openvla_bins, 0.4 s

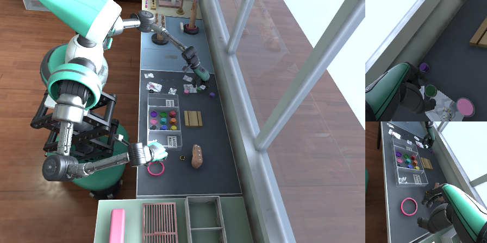R -124 154 1027, -15 61 78, 58 -58 57, 30, tips 16 24 124, 23 69 125, 6 70 125, -10 40 66, -21 39 60. L 100 -197 1505, -14 61 78, -93 -34 11, 29, tips 15 -16 124, 15 -77 125, 6 -44 74, -10 -40 66, -22 -39 60. Base. Camera 1827, 14 -61 -78

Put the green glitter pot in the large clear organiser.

128 128 128 128 128 128 81 128 128 128 128 128 128 128 128 128 128 128 128 128 128 128 128 129 129 128 128 128 56 128 123 128 128 133 128 128 128 128 128 128 128 128 128 128 128 128 128
